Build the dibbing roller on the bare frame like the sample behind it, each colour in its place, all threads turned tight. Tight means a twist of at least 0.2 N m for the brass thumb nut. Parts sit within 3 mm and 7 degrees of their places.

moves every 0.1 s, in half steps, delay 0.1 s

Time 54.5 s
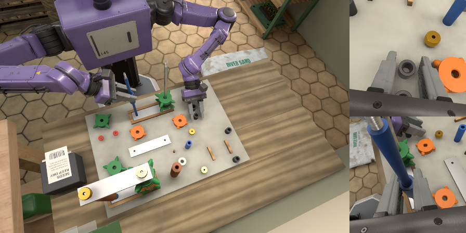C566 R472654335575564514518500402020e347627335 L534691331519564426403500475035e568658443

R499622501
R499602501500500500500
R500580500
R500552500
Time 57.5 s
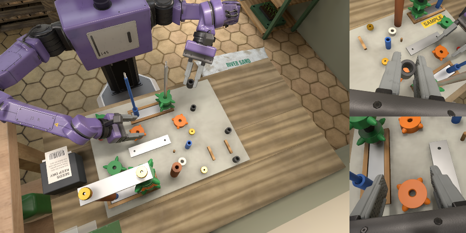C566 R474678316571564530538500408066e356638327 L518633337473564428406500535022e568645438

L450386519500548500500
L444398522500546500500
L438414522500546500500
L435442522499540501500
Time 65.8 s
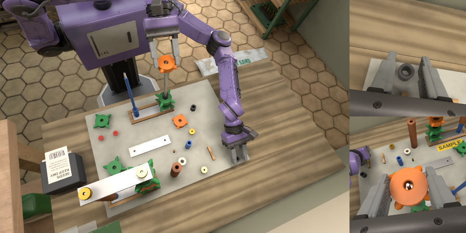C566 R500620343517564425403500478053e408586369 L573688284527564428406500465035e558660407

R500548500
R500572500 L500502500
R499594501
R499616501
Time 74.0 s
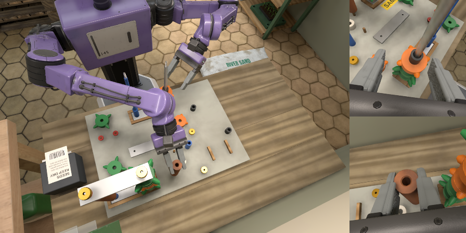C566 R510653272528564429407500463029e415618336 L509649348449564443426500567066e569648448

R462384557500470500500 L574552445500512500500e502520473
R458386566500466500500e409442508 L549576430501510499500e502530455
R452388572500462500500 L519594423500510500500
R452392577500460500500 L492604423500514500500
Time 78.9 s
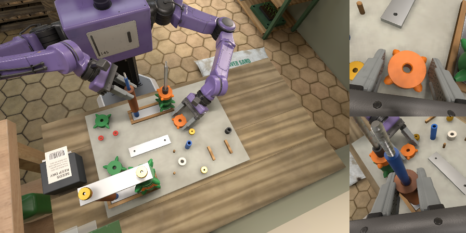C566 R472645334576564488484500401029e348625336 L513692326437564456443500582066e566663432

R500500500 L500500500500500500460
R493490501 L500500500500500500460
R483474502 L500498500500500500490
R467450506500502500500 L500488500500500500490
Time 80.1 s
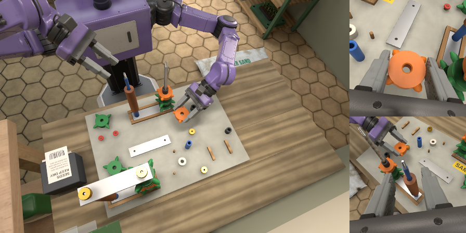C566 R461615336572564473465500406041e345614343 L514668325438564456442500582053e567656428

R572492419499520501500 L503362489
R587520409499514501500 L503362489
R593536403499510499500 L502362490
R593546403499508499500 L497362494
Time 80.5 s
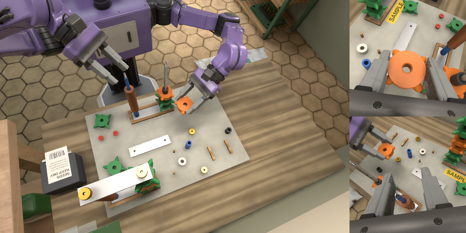C566 R471611324567565465454500411041e356607341 L514645323438565455442500581053e565647421

R593550403499506499500 L490362501
R594554407499506499500 L480368516500506500500
R594558410 L469380534500512500500
R594566419 L454408559500520500500
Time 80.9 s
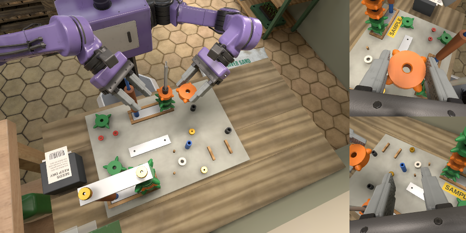C566 R486618308566565462450500413041e370608336 L513623323438565456442500582053e561635415

R593576427499498499500 L440438577499526501500e496482501
R593590444499492499500 L433472589499530501500
R591600460499488499500 L434496591500532500500
R584612476499484499500 L448508576500526500500
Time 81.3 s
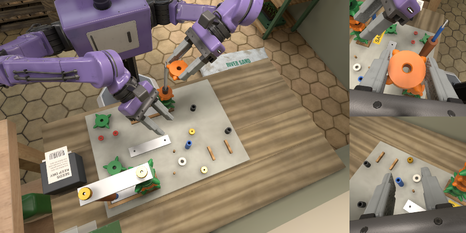C566 R502630296566565462450500413041e385612331 L504610334433564464453500588053e559630414

R580618492499482499500 L463510554500518500500
R573622508499478499500 L479508530500510500500
R566624521499476499500
R557620529500476500500
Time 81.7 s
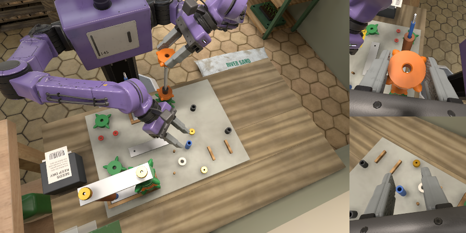C566 R516648294570565468459500409041e396622328 L497611344429564472464501593053e561632417

R548610532500478500500
R537584526501482499500
R526558519500486497500
R514530509
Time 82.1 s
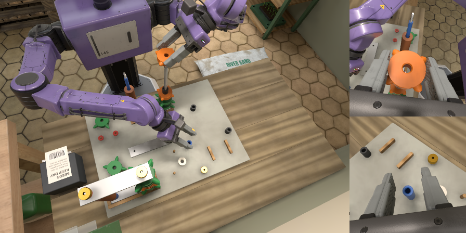C566 R524667298573565477470500404041e402631326 L497611345429564473465500594053e561632417

R505514506
hold
hold
hold
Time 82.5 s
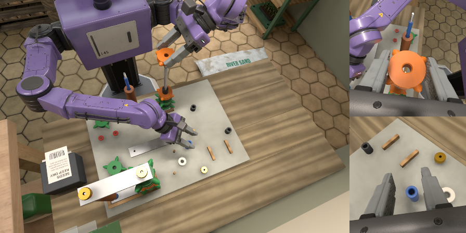C566 R526671299574564480474500403041e403634325 L497611345429564473465500594053e561632417

hold
R500506500500500500492 L500510500500492500500
R500516500 L500522500501484501500
R500532500 L500534500500484500500
R500546500 L500538500
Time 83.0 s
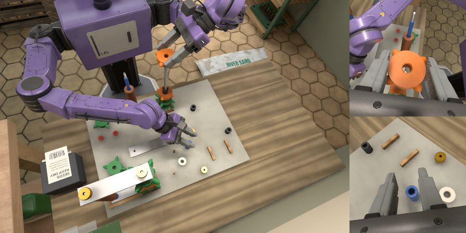C566 R526671299574564480474500403033e403635325 L497613345430564470461500592053e562633418

R499556499 L500536500500496500500
R499558499 L500532500
R497548500 L500526500
R499534501 L500526500
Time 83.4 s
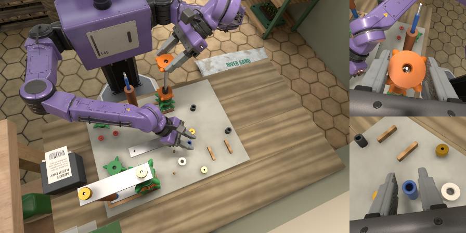C566 R526680299574564480474500403033e403638324 L497619345431564467457500590053e564637421

R499518501 L500534500
L499550501
L500574500
L500596500
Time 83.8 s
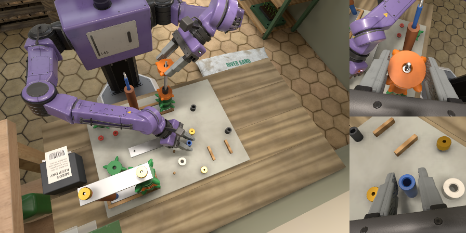C566 R526684299574564480474500403033e403640324 L497625344431564467457500590053e565639423

R500500500 L500608500
L499608501
L500594503
L500576503e506532521
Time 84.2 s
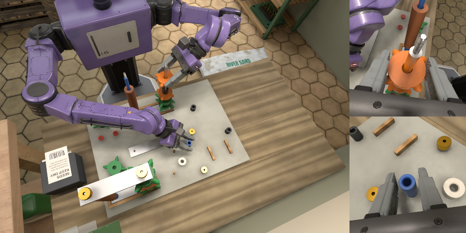C566 R526684299574564480474500403033e403640324 L497641344431564467457500590053e567646429

L500550500
L500530500
L500514500
hold
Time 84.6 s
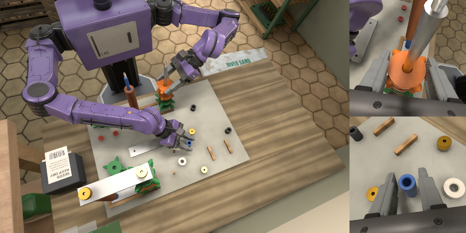C566 R526684299574564480474500403033e403641324 L497651345431564467457500590053e568651432

hold
hold
R500500500500500500467 L500498500500500500512
hold
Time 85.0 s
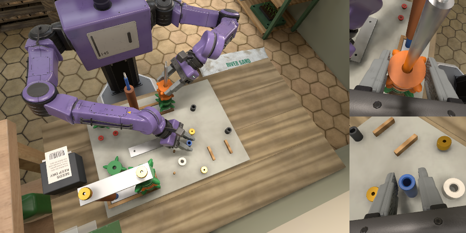C566 R526684299574564480474500403033e403641324 L497652345431564467457500590053e568651432

L506490503
R500498500 L515480508
R500488500 L533462513500502500500
R499472501 L550454516500506500500
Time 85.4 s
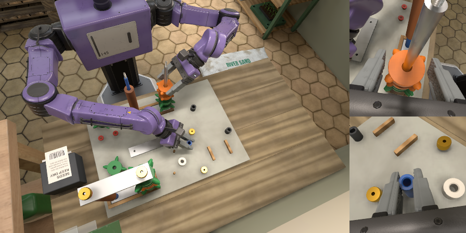C566 R526684299574564480474500403020e403641324 L498650345431564467457500590065e568651432

R497444503 L576462514500518500500
R491420505 L595484508500530500500
R480396513500498500500 L602512501500540500500
R467386520500496500500 L596538495500546500500
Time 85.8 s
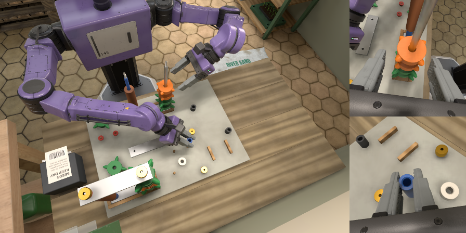C566 R525675300574564480474500403020e402637324 L511645347428564475467500594065e568648434

R454380527500494500500 L581560493500548500500
R445380535500492500500 L563578491500548500500
R440384539 L546594490501548499500
R439386540501492501500 L532604490501548499500
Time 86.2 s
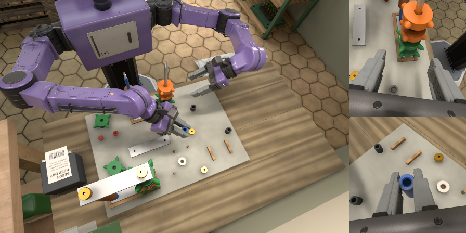C566 R518655304575563482477500403020e395628325 L524655346423564495493500600065e567649429

R436388540501492501500 L520606492501546499500
R435386541501492501500 L512600492500542500500
R433386540500492500500 L506580495499532499500
R433386543 L504556496499522499500
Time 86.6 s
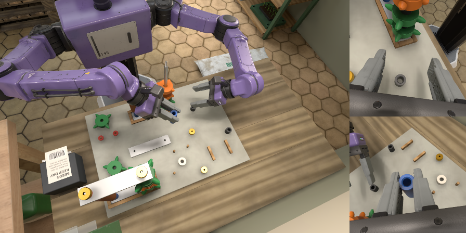C566 R507637311576564485481500402020e385621327 L528672345424564515519500598065e565650420

R433388543500492500500 L501530499
R432390544500492503500 L500512500500506500500
R429392544
R426396547501494501500
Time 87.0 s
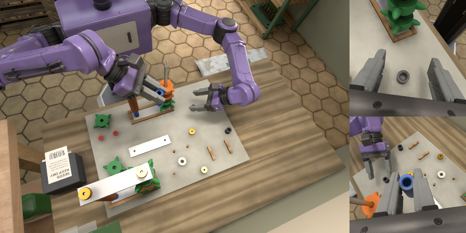C566 R496618318576564488485500401020e377615331 L528677344426564520526500596065e563651417

R419408553 L500500500
R413424559
R414456558500502500500
R420484555500504500500
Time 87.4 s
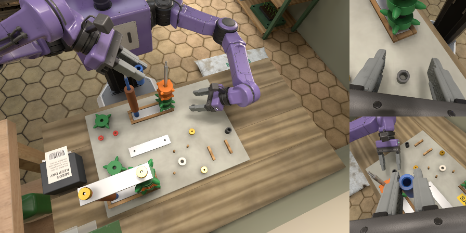C566 R483603326576564490487500401020e369610335 L528677344426564520527500596065e563651417

R439506543
R456514529501504501500
R477512516
hold
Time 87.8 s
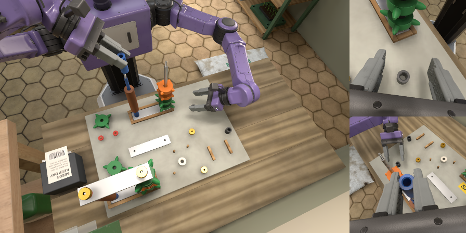C566 R473604333576564488484500401020e359611338 L528677344426564520527500596065e563651417

hold
hold
R500510500 L500506500500500500470
R500520500 L500516500
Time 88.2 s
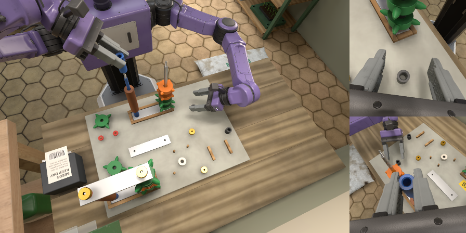C566 R472604334576564488484500401020e358611338 L528677344426564520527500596060e563651417

R500532500 L500532500
R500536500 L500546500
R500534500 L500556500
R499532501 L500558500
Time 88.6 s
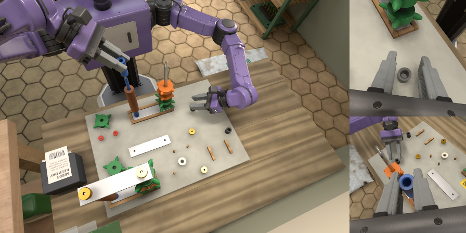C566 R472609334576564488484500401020e357613338 L528682344426564520527500596035e563652417

R500528500 L500548500
R500524500 L500536500
R500526500
R500534500
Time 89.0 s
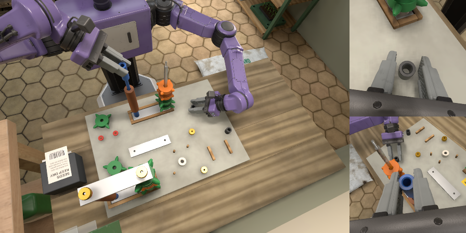C566 R472614334576564488484500401020e355615337 L528690344426564520527500596035e563655417

R500550500
R500562500
R500564500
R500556500
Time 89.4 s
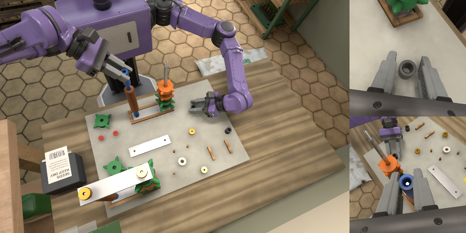C566 R472622334576564488484500401020e353618336 L528691344426564520527500596035e563656417

R500542500
R500526500
hold
R500504500
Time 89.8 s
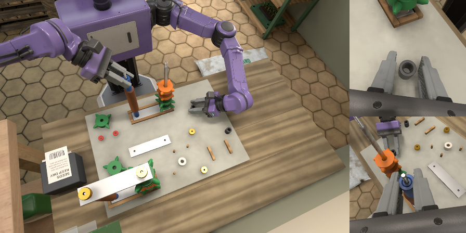C566 R472629334576564488484500401020e351621336 L528691344426564520527500596035e563656417

hold
hold
R500500500500500500540 L500500500500500500465
R499498501500500500540
R493490501500500500528
